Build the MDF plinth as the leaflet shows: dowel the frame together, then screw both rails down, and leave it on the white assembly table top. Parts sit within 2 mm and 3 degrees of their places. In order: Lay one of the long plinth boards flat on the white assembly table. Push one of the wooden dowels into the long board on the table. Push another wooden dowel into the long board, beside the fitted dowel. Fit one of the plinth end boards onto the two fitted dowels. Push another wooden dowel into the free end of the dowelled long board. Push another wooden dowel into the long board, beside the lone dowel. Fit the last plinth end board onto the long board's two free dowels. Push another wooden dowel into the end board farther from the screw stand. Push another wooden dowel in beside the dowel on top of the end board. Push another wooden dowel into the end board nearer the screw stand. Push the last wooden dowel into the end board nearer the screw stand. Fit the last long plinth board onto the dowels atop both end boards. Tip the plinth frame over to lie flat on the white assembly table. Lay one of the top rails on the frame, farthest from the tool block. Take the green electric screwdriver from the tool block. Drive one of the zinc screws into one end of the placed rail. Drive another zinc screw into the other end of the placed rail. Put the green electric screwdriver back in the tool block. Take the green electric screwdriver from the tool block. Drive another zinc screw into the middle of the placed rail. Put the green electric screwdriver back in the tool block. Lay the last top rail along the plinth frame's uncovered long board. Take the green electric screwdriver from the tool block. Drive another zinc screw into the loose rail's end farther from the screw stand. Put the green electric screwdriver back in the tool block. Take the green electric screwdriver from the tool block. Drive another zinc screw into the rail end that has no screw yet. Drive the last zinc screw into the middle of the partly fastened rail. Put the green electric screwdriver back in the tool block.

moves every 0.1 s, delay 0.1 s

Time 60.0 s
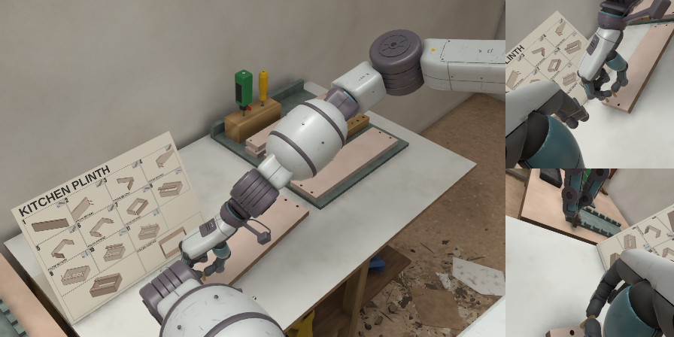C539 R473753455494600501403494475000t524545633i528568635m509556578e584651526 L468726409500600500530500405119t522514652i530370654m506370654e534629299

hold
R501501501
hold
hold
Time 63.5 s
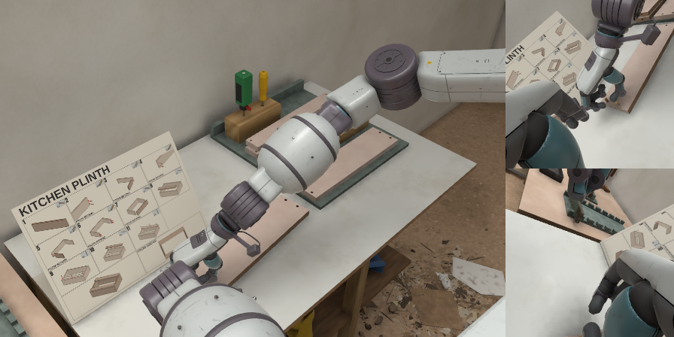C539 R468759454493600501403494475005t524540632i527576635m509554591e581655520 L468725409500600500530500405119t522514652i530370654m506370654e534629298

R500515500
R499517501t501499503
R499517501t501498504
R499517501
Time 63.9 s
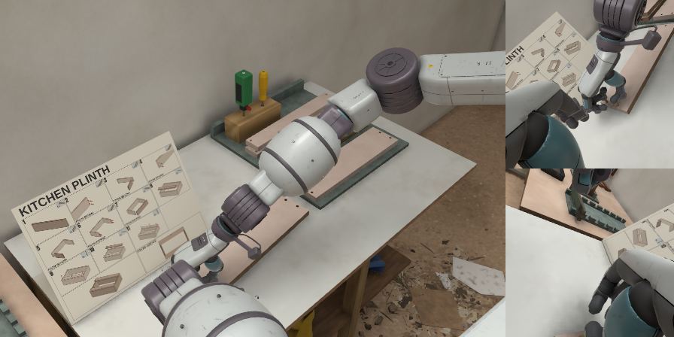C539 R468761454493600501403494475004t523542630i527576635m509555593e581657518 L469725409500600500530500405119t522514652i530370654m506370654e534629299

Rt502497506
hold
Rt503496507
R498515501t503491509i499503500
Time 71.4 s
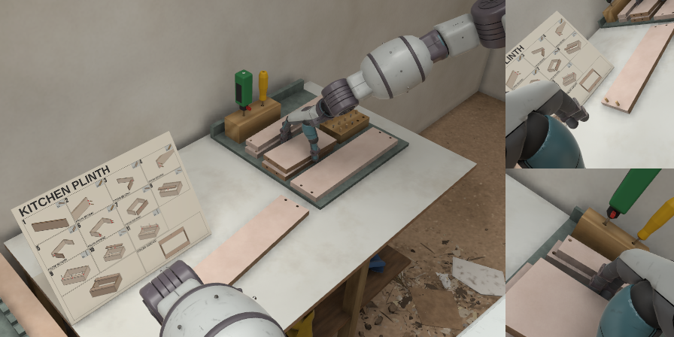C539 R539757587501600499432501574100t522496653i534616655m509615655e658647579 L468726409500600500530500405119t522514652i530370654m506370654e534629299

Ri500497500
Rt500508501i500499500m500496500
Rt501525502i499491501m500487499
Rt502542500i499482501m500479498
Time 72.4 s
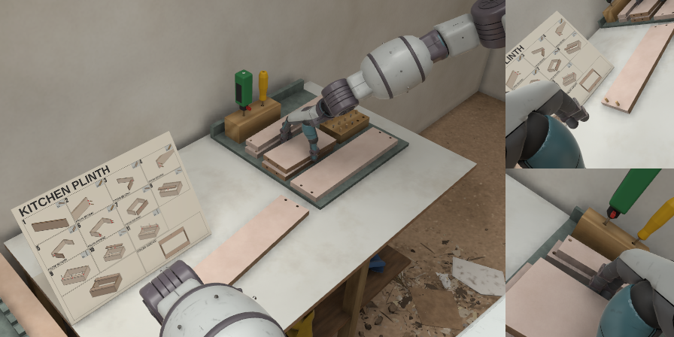C539 R539757587501600499432501573093t522501654i534614655m509614655e658647579 L468726409500600500530500405119t522514652i530370654m506370654e534629299

R500471500499500502500 L508468524500509500500t500490501i500510501m500510500
R501468495497500503500e512484505 L511465528500512500500t500489501i500510500m500511500e490490512
R499462487493500506500e517483506 L511461530500515500500t500489500i500509500m500511500e488489516
R496458477488499510500e523486506 L511459531500517499500t500489500i500510500m500511500e487490518
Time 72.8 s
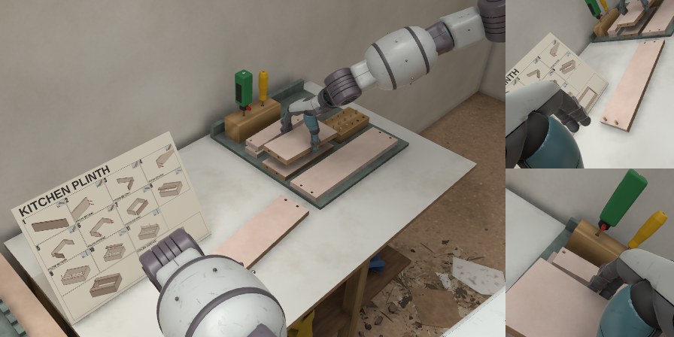C539 R539746586498600497432501574093t522501654i534614655m509614655e662642580 L471713418499600500518500402103t522504653i530381655m506380654e531626302

R495461469486499511500e524491505 L513461531500517499500t500489500i500511500m500511500e486491520
R494465464486499512500e520495504 L514461531500517500500t500489500i500511500m500511500
R492467461486499512500e517498502 L514460530500516500500t500489500i500510500m500511500
R492470460486500512500e514501501 L514460530500514499500t500490500i500510500m500511500
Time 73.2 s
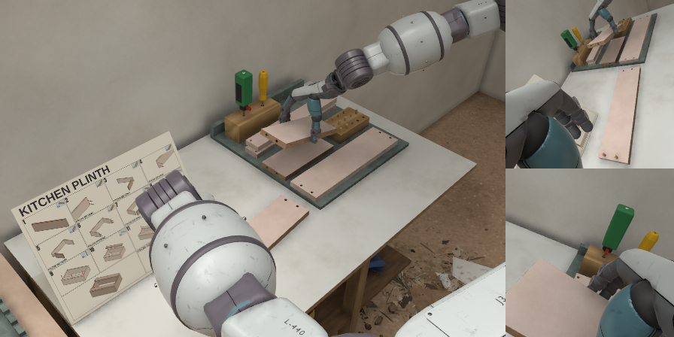C539 R535729573482596480431503572093t522501654i534614655m509614655e672638582 L477696432499600500493500400077t522491653i530394655m506393654e526622310

R490470459486500513500e511502501 L514459531500513499500t500491500i500510500m500506500
R490473459486499512500e508505500 L515462531499513499500t500493500i500505500m500505500
R488472459486499512500e505507499 L515461531499512499500t500498500i500504500m500504500
R486470460487499513500e503508499 L515458532500511500500t500498500
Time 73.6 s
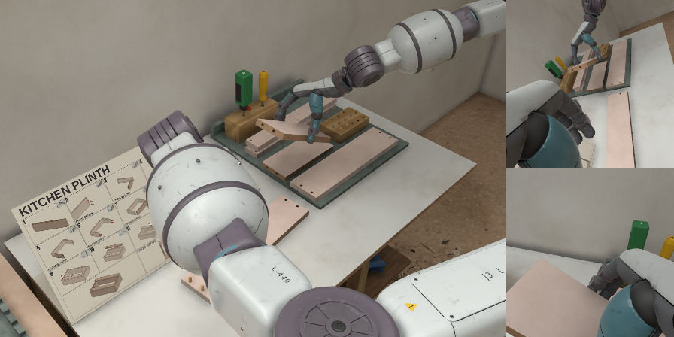C539 R530716554466586461430504571093t521501654i534614655m509614655e677639583 L484679445500600500472500404055t522479653i530405655m506403655e520617320

R488474459486498512500e500512499 L515463531500511499500t500496499i500505499
R487474459486498512500e499515498 L514462531500511499500t499500500i500501500
R485470461486498513500e497517496 L513459532500510500500t499500500i500499500
R485471461486498513500e495520495 L514460532500510500500t500501500
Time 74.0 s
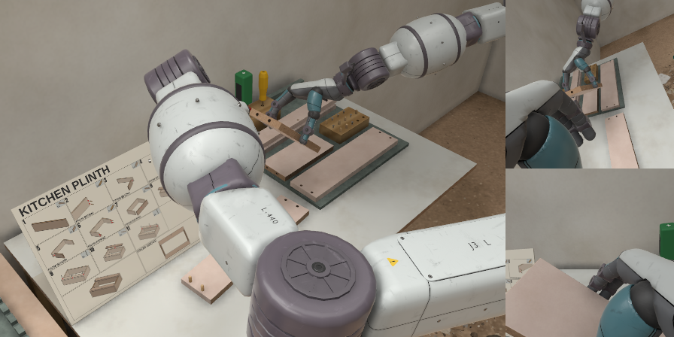C539 R523703536452569445428505569093t521501654i534614655m509614655e677644582 L491661458500600500456500410048t522476653i530409654m506407654e515611333

R487473461486498512500e494526494 L514463532500509499500
R487471461486498513500e493530492 L513462532500508499500
R486468463486498513500 L513460532500507500500
R487468463486498513500 L513461532500505500500
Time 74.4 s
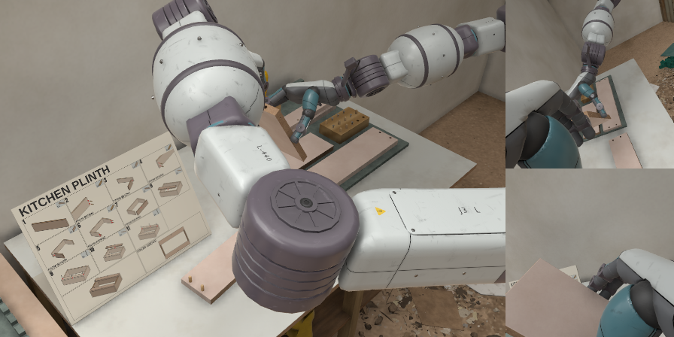C539 R516689519443546432425504566093t521501654i534614655m509614655e674654579 L497644472501600500444500417050t521477653i530407655m506407654e512603348

R487469463486498513500 L512464530500504500500e498481533
R487469463486498513500 L511467527500503500500
R488469465487498512500 L509475521
R489471468488498511500 L506483514
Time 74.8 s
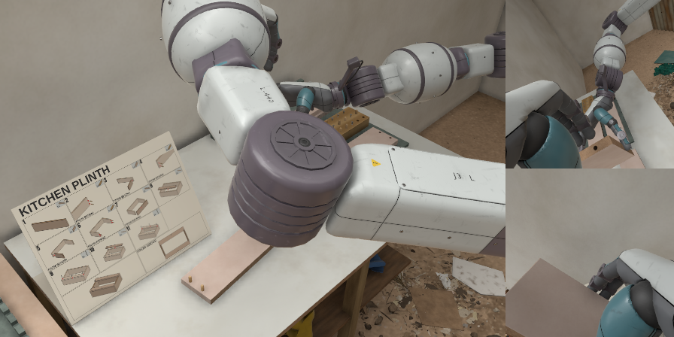C539 R510674502439520423422503562093t521501654i534614655m509614655e668672573 L503628485501600500438500421050t522477653i530407655m506407654e511595363

R492478475490499509500 L503492506
R494486483493500506500e491526482 L501497501
R497492491t504543497m499477497
hold
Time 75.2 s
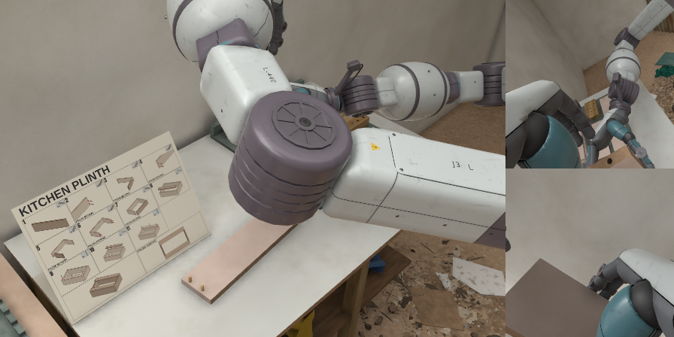C539 R506664491439501421421501561093t521501654i534614655m509614655e662686564 L504623489501600500438500421050t522477653i530407655m506407654e512593367

hold
hold
L499510500t500498500i500502500m500502500
L498521500501500500500t500495500i500506500m500505500
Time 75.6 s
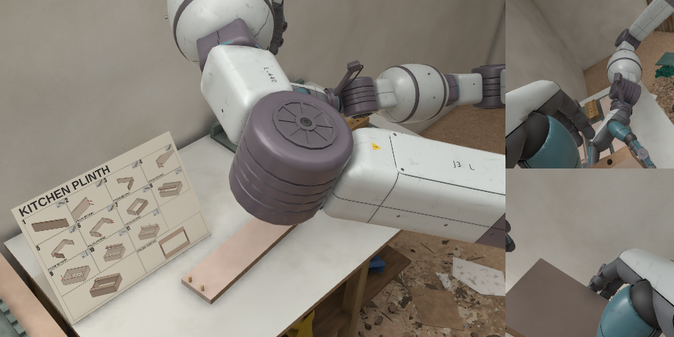C539 R506663491439500421421501561093t521501654i534614655m509614655e661687563 L505623489501600500438500421050t522477653i530407655m506407654e512593367

L497529500t500492500i500509500m500508500e497513495
L498531500501501500500t500495500i500505500m500505500e498512495
L500532501t500497500i500506500m500505500e498513496
L501532500t500497500m500504500e498514496
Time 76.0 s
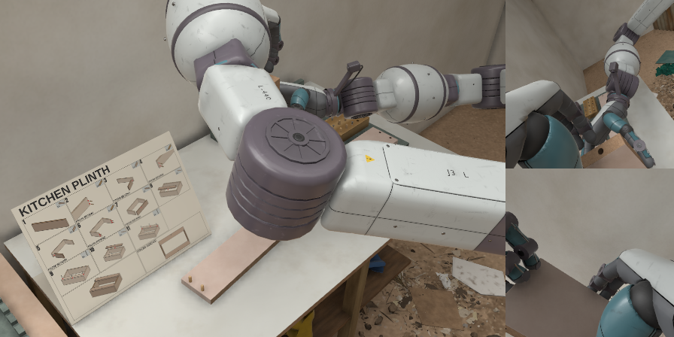C539 R506663491439500421421501561093t521501654i534614655m509614655e661687563 L504634489501600501438501422037t522471653i530414655m506413654e511598365

L501532500e497515496
L500530500t500496500e498514497
L500525500t500496499i500504499m500502499e498511498
L500516500t499500500i501500500m500501500e499506498
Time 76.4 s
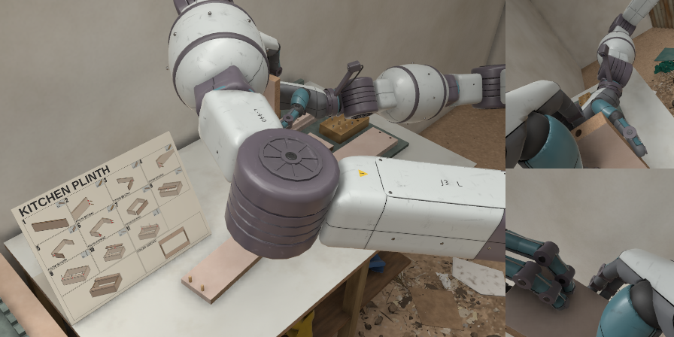C539 R506663491439500421421501561093t521501654i534614655m509614655e661687563 L504649490501600501438501422030t522468653i530418655m506417654e509604364

L501510500t499500500i500499500
L501501500
Li500499500
hold
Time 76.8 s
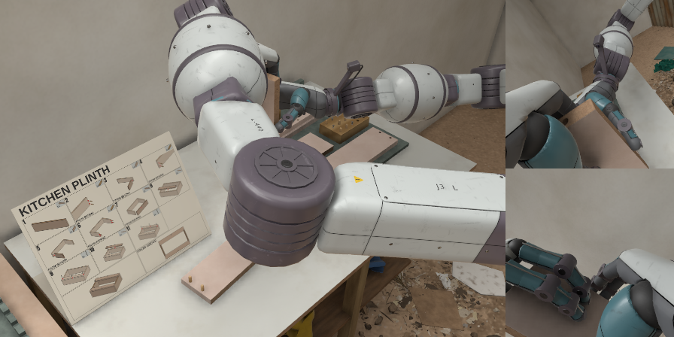C539 R506662491439500421421501561093t521501654i534614655m509614655e661687563 L504653490501600501438501422029t521467653i530418655m506418654e509606364

L500501500
hold
Lt500497500i500503500m500503500
Lt500496500i500505500m500505500
Lt500496500
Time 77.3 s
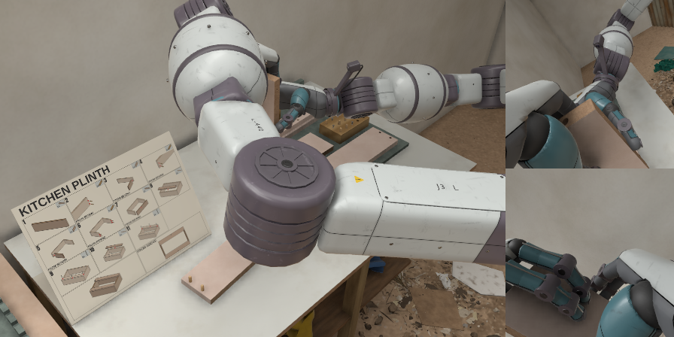C539 R506663491439500421421501561093t521501654i534614655m509614655e661687563 L504653490501600501438501422028t521466653i530418655m506419654e509606364

Lt500496500i500505500m500505500
Lt500496500i500505500m500505500
Li500505500m500505500
Lt500501500i500505500m499500500
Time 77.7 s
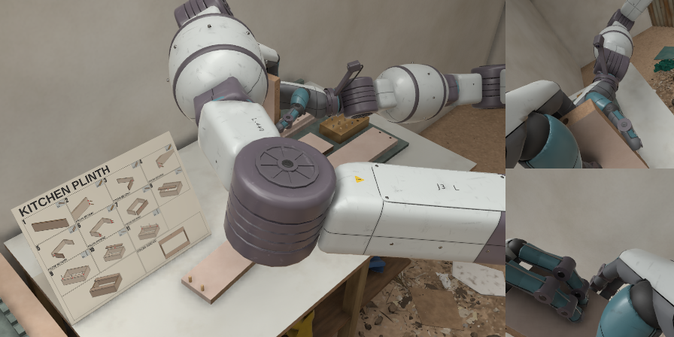C539 R506663491439500421421501561093t521501654i534614655m509614655e661687563 L504653490501600501438501422017t521462653i530424655m506425655e509606364

Lt501493498i500505498m500502498
Lt502484495i499509496m500505497
Lt502476492i499513494m501508496
Lt502478493m500507498
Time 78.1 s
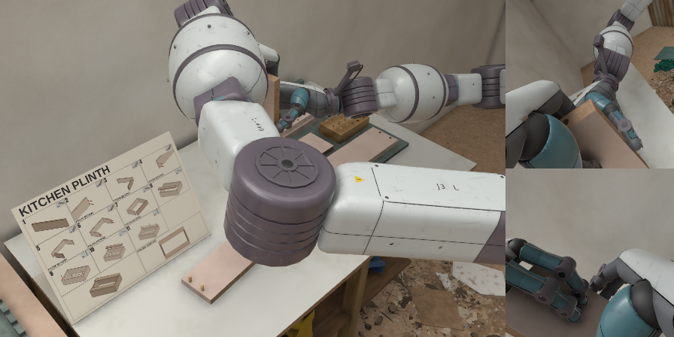C539 R506663491439500421421501561093t522501654i534614655m509614655e661687563 L504653490501600501438501422013t521460653i530426654m506426654e509606364

hold
Li500514495
Lm501507497
hold
R501500500t501521501i499488501m500488500
Rt500499500i500500501m500499500
R501500501i500501500m500501500
hold
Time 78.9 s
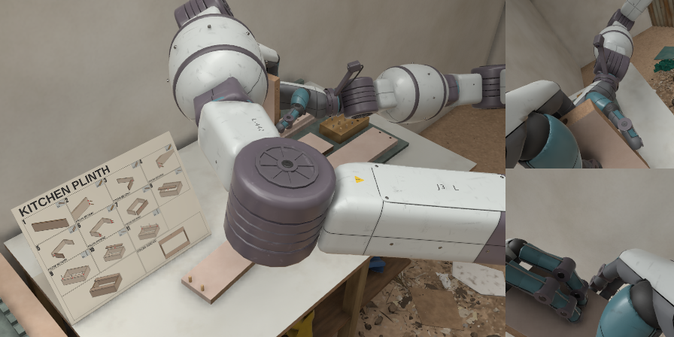C539 R506663491439500421421501561096t522499654i534615656m509615655e661687563 L504653490501600501438501422012t522459653i530427654m506426654e509606364

R501500501t500500501i500501500m500501500
R501500502i500501500m500501500
R501500502t500496500i500505500m500505500
R501500501t500493499i500507500m500509500
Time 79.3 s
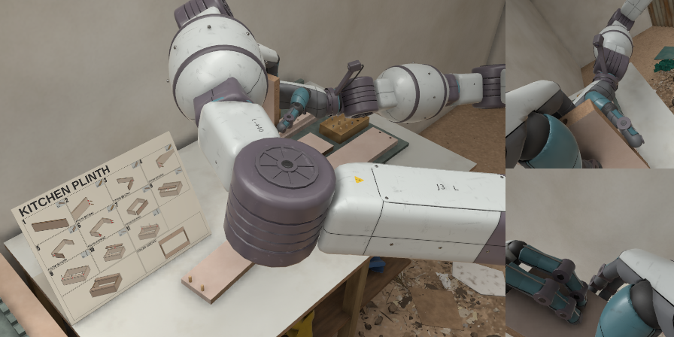C539 R506663491439500421421501561100t522497654i534617655m509617655e662687564 L504653490501600501438501422012t522459653i530427654m506426654e509606364

R505500505t500492499
R511500514t500497499
R517502522501500500500m500501500
R522505526503499500500t500502500i500500499
